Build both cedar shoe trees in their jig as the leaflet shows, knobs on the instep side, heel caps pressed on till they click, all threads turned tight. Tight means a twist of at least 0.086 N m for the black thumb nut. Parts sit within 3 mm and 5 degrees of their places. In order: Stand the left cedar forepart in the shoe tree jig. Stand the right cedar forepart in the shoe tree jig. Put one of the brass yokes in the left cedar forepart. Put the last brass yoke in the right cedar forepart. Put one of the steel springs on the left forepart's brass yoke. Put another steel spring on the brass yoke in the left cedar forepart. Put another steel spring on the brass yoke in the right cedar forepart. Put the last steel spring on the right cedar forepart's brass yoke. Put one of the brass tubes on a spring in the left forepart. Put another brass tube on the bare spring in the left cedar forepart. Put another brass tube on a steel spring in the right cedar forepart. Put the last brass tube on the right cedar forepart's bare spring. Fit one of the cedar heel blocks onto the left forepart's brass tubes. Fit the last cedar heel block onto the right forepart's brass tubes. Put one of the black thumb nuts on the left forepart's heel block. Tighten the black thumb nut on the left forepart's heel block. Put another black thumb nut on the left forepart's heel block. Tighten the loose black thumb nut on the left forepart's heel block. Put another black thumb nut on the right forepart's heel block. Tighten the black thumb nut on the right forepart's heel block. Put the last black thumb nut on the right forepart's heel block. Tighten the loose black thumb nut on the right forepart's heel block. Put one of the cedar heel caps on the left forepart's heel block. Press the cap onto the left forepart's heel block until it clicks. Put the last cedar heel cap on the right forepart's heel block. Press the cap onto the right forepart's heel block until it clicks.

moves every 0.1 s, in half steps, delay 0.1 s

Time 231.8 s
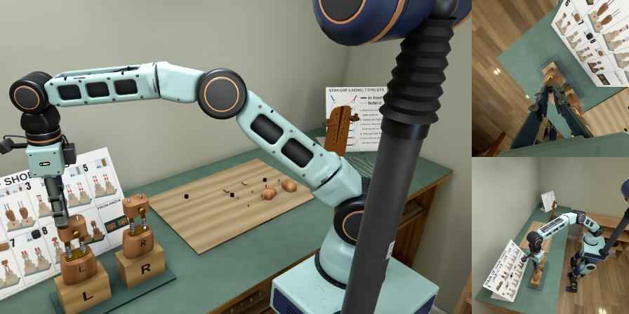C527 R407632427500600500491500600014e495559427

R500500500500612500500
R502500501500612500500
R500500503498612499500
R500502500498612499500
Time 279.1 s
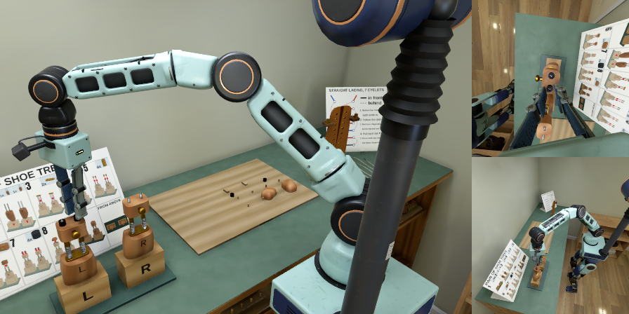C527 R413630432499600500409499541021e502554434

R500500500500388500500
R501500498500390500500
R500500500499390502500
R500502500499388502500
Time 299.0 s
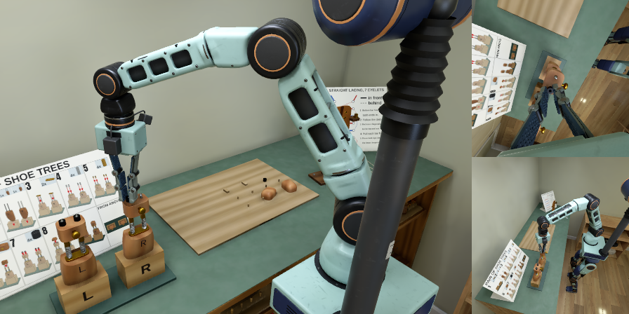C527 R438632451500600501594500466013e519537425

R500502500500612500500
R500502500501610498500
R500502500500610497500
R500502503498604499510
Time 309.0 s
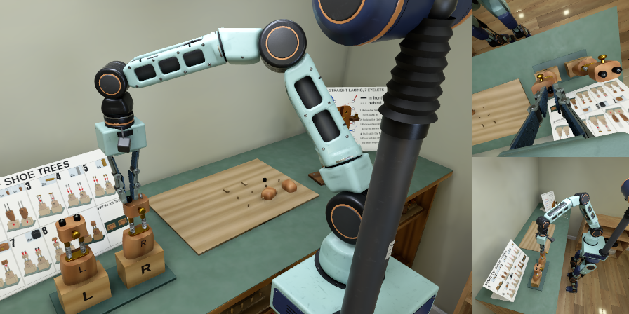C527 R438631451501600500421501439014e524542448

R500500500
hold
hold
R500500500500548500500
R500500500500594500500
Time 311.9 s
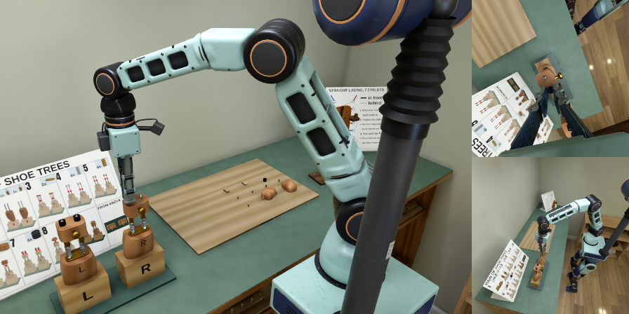C527 R438632451500600500526500404013e517538420

R500502500500564500500
R499500502500522500500
hold
R498500499500492500500
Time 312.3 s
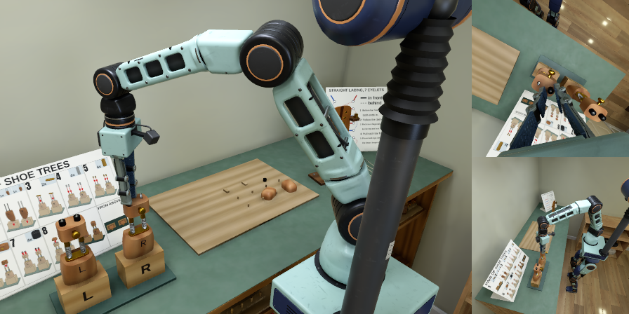C527 R438632451500600500487500401021e516538418

R501500498500454500500
R502500501502412501500
R499500502500392503500
R500500500500388500500
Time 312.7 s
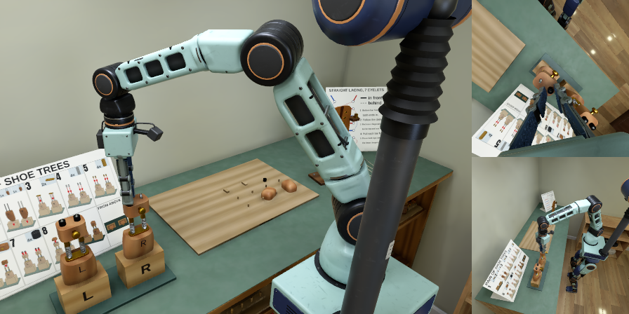C527 R438632451500600500531500405021e517538421

R500500500500388500500
R500500500500390500500
R500500500500388500500
R500500500499388502500
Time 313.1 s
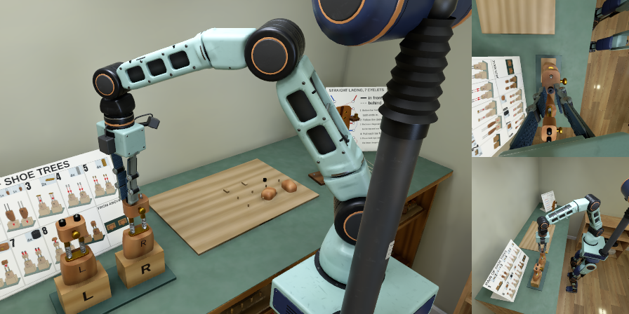C527 R438632451500600501587500451021e518538424

R500500500499388502500
R502498501500388500500
R501500498500388500500
R500500500500388500500
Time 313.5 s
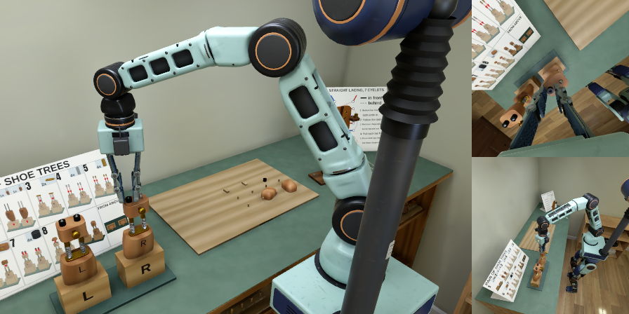C527 R438632451500600500590500543020e520537429

R500500500499390502500
R500500500499390502500
R500500500502390501500
R498500499500388500500
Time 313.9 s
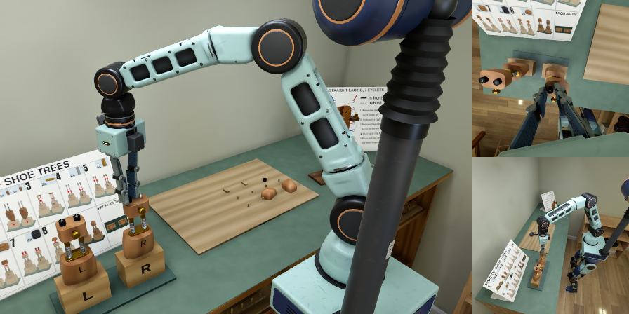C527 R438632451500600500528500596021e521538433

R501500498500390500500e504506528
R500500500500390500500
R500500500499390502500
R500500500499390502500
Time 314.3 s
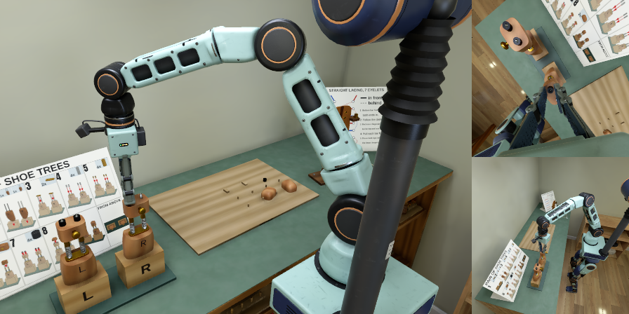C527 R438632451500600500455500589021e522539438

R500500500502390501500
R500500500502388501500
R500500500500388500500
R502500501500388500500
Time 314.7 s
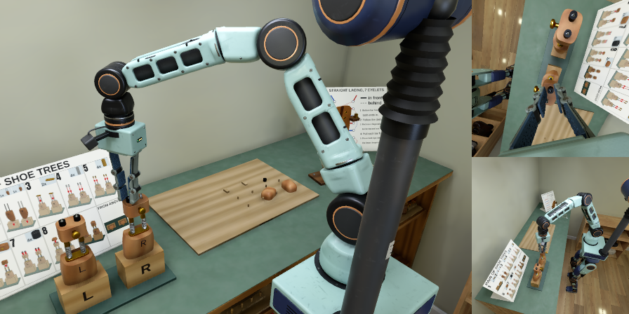C527 R438632451500600500401500515020e523540444

R500500500500390500500
R500500500500396500491
R500500500500436500500
hold
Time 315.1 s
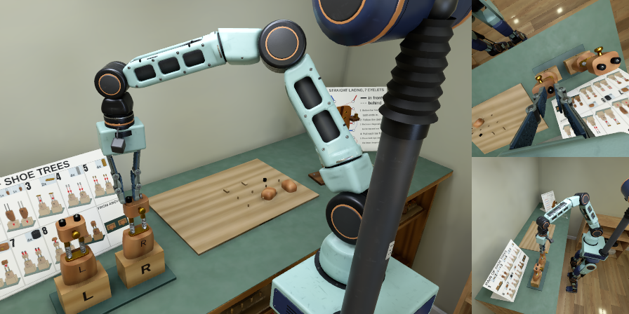C527 R438632451501600500419501442015e524542448

hold
hold
R500500500499500502497
hold
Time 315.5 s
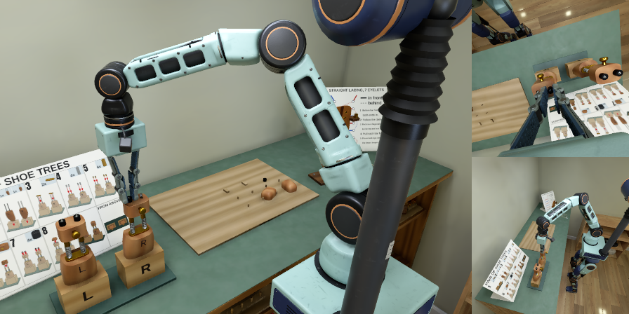C527 R438632451500600500421500439014e524542448

R500500500500500500500
hold
R500500500500508500500
R500500500500548500500
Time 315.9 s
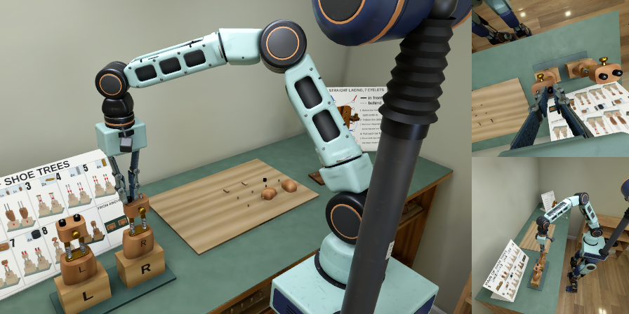C527 R438632451500600500420500441014e524542448

R500500500500590500500
R500500500498608499500
R500500500498612499500
R500500500501612498500
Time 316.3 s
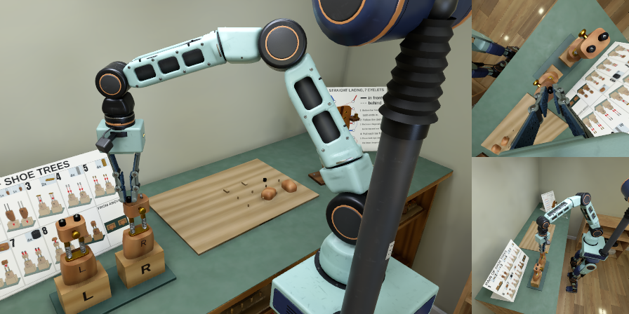C527 R438632451500600499401500511014e523540443

R500502500501610498500
R500500500501612498500
R500500500498610499500
R500502500498610499500
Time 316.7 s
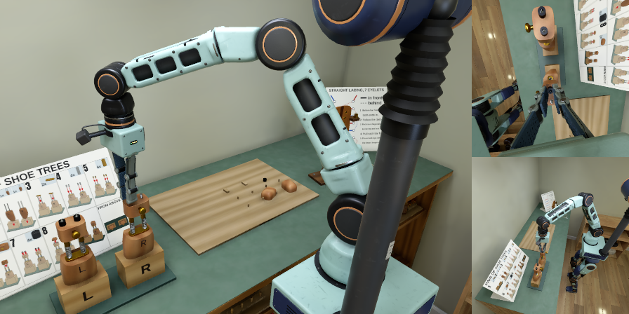C527 R438632451500600500443500582014e522539438

R500502500500610500500
R500502500501612498500
R500502500501610498500
R500502500498610499500
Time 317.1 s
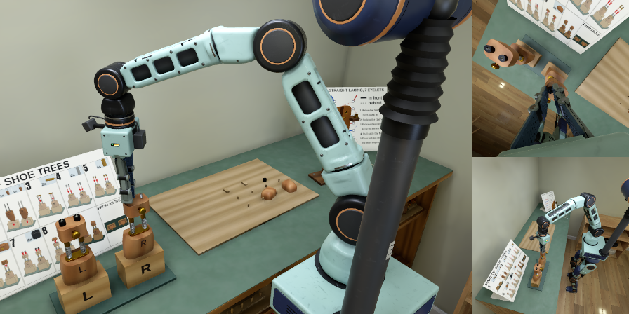C527 R438632451500600500523500597013e521538433

R500500500500612500500
R500500500500610500500
R500500500500610500500
R500500500498612499500
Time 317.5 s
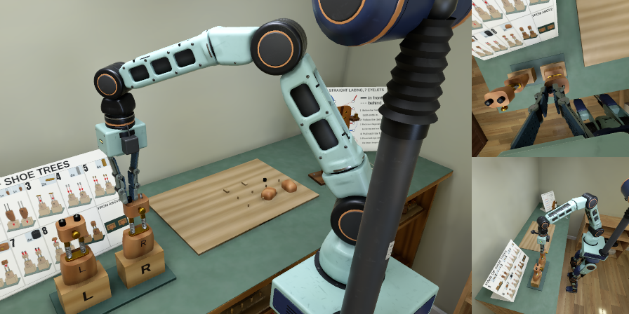C527 R438632451499600500588500547013e520537429

R500500500498612499500
R500500500501612498500
R500500500501610498500
R500500500500612500500
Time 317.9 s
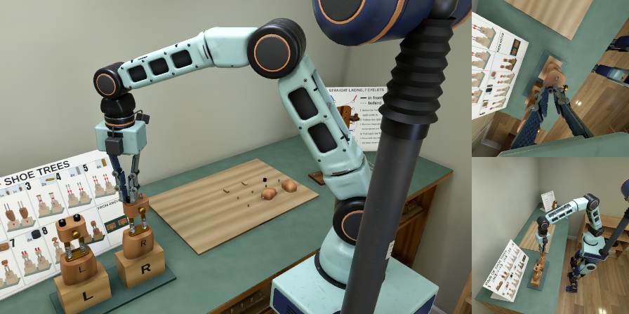C527 R438632451500600500594500465013e519537425

R500502500500610500500
R500502500500610500500
R500502500500612497500
R500502500500612497500
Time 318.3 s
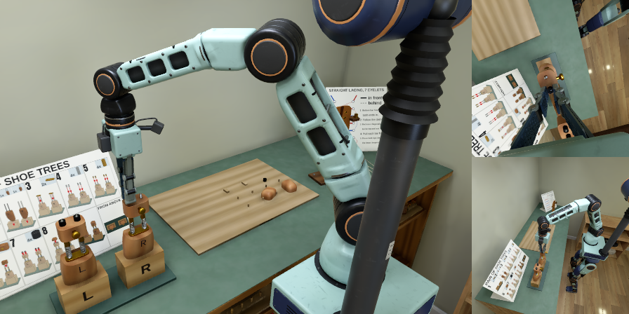C527 R438632451500600500536500407013e517538421

R500502500500602500507
R500502500500562500500
R500500500500522500500
hold
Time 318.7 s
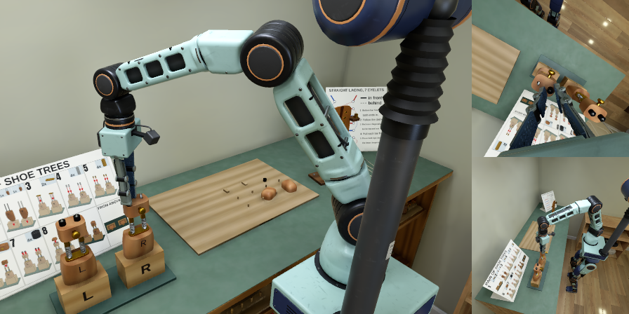C527 R438632451500600500487500401020e516538418

R500498500500492500500
R500498500500452500500
R499500502502410501500
R499500502502394501500
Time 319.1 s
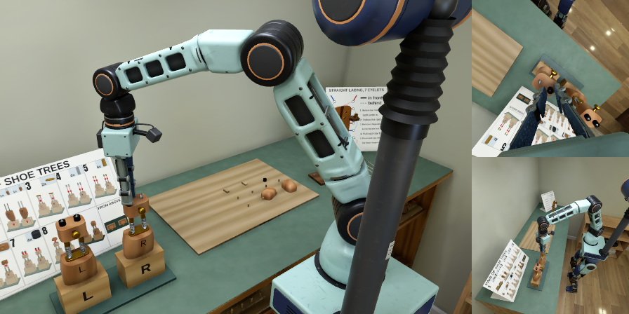C527 R438632451500600500522500402020e517538420

R500500500500388500500
R500500500500390500500
R500500500499388502500
R501500498499390502500
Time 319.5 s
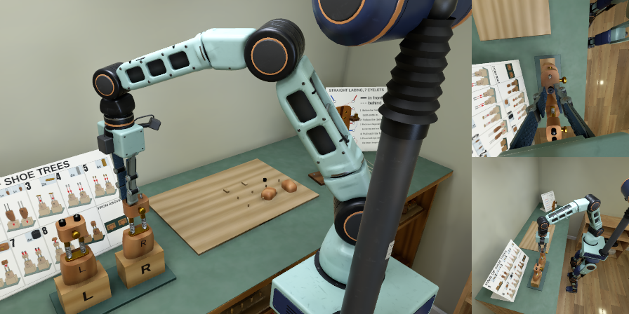C527 R438632451500600500588500452020e518537424

R501500498500390500500
R500500500500388500500
R500500500500388500500
R500500500500388500500
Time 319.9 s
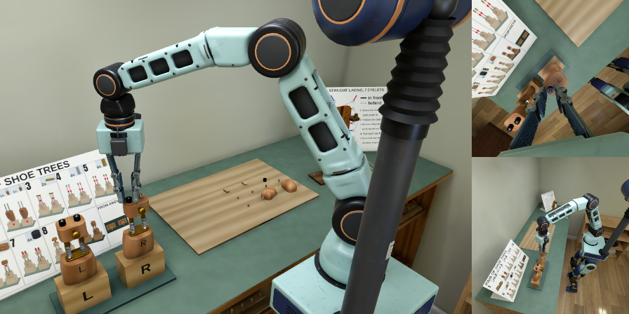C527 R438632451500600500594500534020e520537428

R500500500499390502500
R500500500499390502500
R502500501500390500500
R500500500502390501500
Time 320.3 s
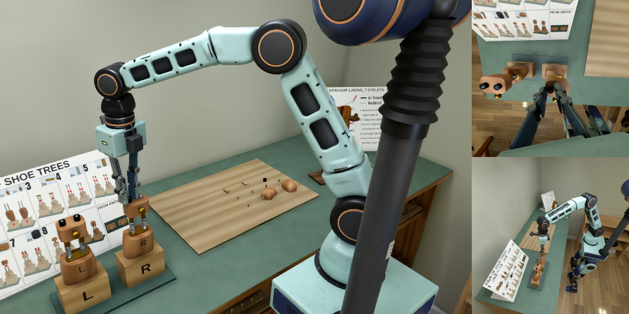C527 R438632451500600500547500588020e521538432

R500500500502390501500
R500500500500388500500
R500500500500390500500
R500500500500390500500
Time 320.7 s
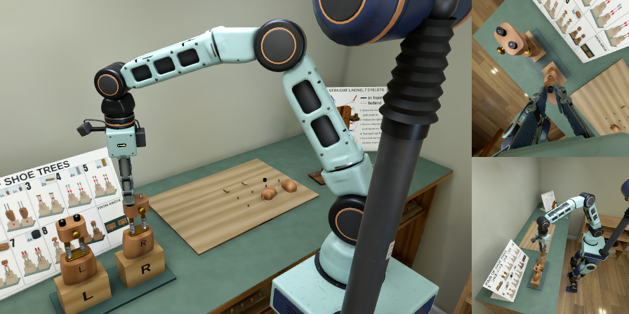C527 R438632451500600500455500589020e522538437

R501500498500390500500
R500500500499390502500
R499500502499388502500
R500500500500388500500
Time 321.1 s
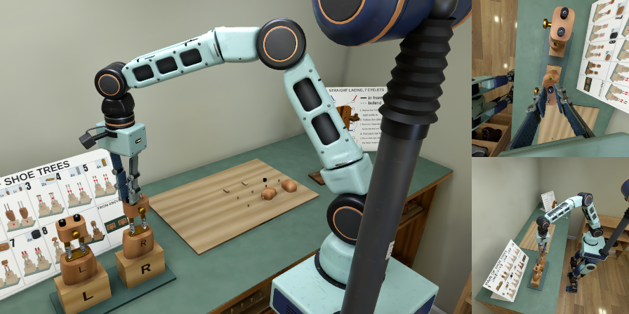C527 R438632451500600500404500526020e523540442

R500500500500388500500
R500500500500388500500e505512531
R500500500500396503479
R500500500499436502500
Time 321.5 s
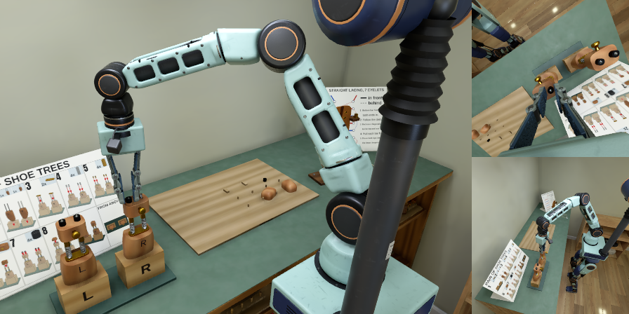C527 R438632451500600500416500447018e524542448

hold
hold
hold
hold
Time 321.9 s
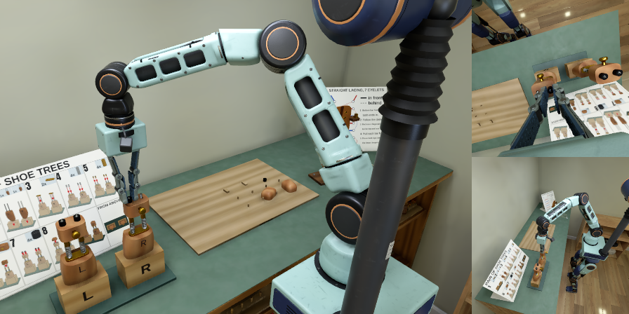C527 R438632451500600499421500439013e524542449

R500500500501534498500
R500500500501568498500
R500500500500580500500
R500500500500578500500
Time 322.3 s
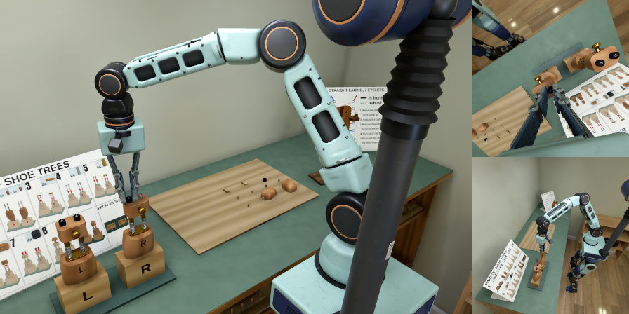C527 R438632451500600500403500475013e524541446

R500500500501578498500
R500500500501580498500
R500500500500580500500
R500500500498580499500
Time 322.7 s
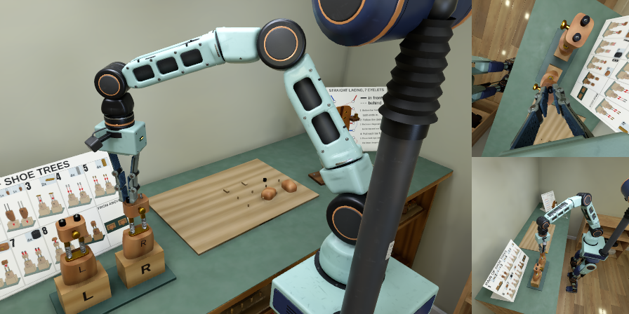C527 R438632451500600500406500535013e523540442

R500502500498580499500
R500502500501580498500
R501502498501580498500
R500502500500580500500
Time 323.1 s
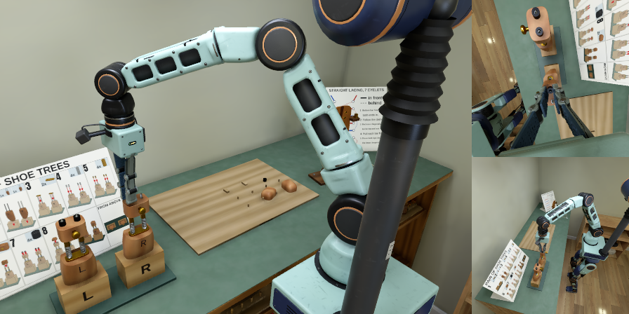C527 R438632451500600500438500578013e522539439

R500502500498578499500
R500502500498580499500
R500502500500580500500
R500502500500578500500
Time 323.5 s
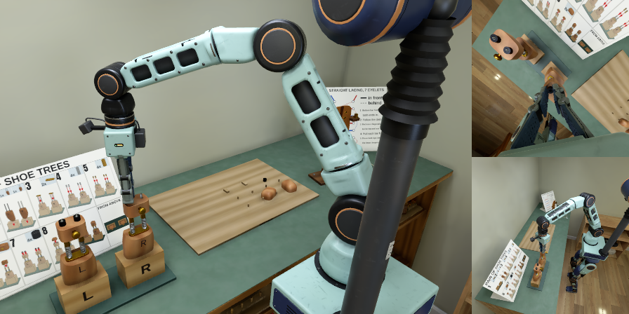C527 R438632451500600500501500600013e521538435

R500502500500580500500
R500502500501582498500
R500502500500580497500
R500502500498580499500
